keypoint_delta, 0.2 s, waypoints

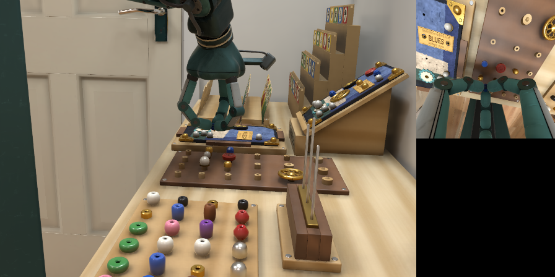R 14 196 756, -1 100 0, -35 -1 -93, 8, tips 0 -13 136, 11 6 137, -11 6 137. Base. Camera 248, 0 27 96, 100 -2 0

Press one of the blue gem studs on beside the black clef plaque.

R513500552500500493506501508t500501499i498498498m503498498 B500500500
